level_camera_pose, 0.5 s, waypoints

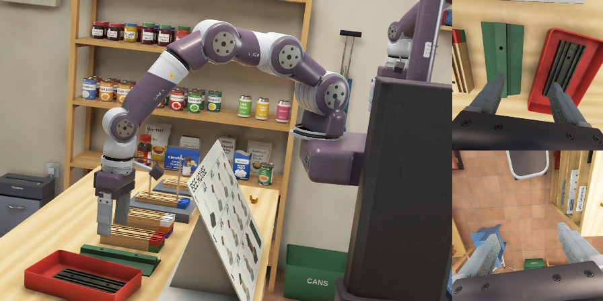R 505 254 1746, 0 100 0, -100 0 1, 94. L -198 495 1250, -1 100 -1, -28 -1 -96, 72. Base. Camera 611, 2 24 97, 99 -10 0
R626563686500600500400500501094 L450624563499600499472499404072 B500500500

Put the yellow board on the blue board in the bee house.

R626563687500600500400500501094 L460608611500600499478499402072
